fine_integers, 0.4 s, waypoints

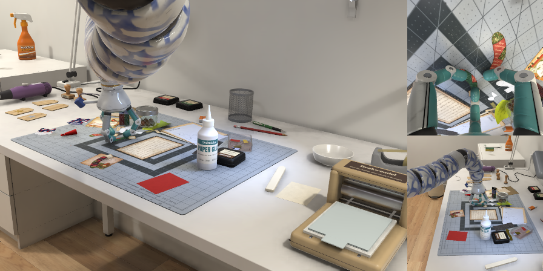R 645 413 4, 11 4 -99, 92 37 12, 33, tips 0 -24 132, 21 12 133, -21 12 133. Camera -127 -500 415, 75 58 -32, 62 -78 3
64498,41278,402,17220,25446,1482,3276,0,-2430,13227,2118,1229,13287,-2117,1203,13268

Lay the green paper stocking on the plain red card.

63961,40627,321,17222,25441,1484,3316,0,-2474,13274,2105,1214,13291,-2096,1267,13257
